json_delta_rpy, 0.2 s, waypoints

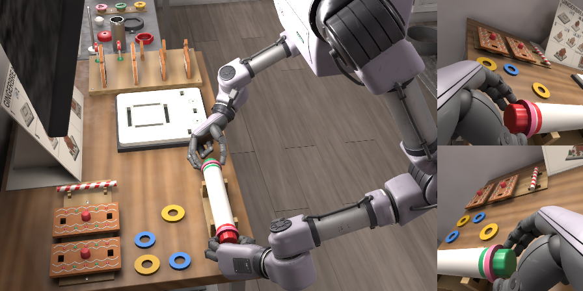R 206 -178 916, -2 86 -51, 99 -6 -14, 41, tips 15 19 124, 23 76 125, 5 75 125, -12 43 55, -28 40 51. L 224 103 916, -10 -86 -50, -99 7 8, 43, tips 14 -19 124, 23 -77 125, 5 -76 125, -12 -43 56, -28 -40 50. Base. Camera 459 1032 1926, -17 -77 -61, -98 22 0

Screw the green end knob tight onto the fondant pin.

{"right": {"position": {"x": -1.7, "y": -0.1, "z": -1.0}, "rotation": {"roll": -0.9, "pitch": -13.7, "yaw": 0.2}, "grip": 0.44, "thumb": {"thumb_x": -0.2, "thumb_y": 0.1, "thumb_z": 0.0}, "index": {"index_x": -0.4, "index_y": 0.3, "index_z": 0.0}, "middle": {"middle_x": 0.0, "middle_y": 0.3, "middle_z": 0.0}, "ring": {"ring_x": 0.0, "ring_y": -1.5, "ring_z": 3.0}, "little": {"little_x": 0.0, "little_y": -1.0, "little_z": 2.0}}, "left": {"position": {"x": 1.6, "y": -0.3, "z": -0.7}, "rotation": {"roll": 1.6, "pitch": 13.6, "yaw": 0.4}, "thumb": {"thumb_x": 0.1, "thumb_y": 0.3, "thumb_z": 0.0}, "index": {"index_x": 0.0, "index_y": 1.1, "index_z": 0.0}, "middle": {"middle_x": 0.0, "middle_y": 0.0, "middle_z": -0.1}, "ring": {"ring_x": 0.0, "ring_y": 1.5, "ring_z": 4.5}, "little": {"little_x": 0.0, "little_y": 1.5, "little_z": 4.0}}, "base": {"forward": 0.1, "left": 0.1, "turn_left": 0.0}}
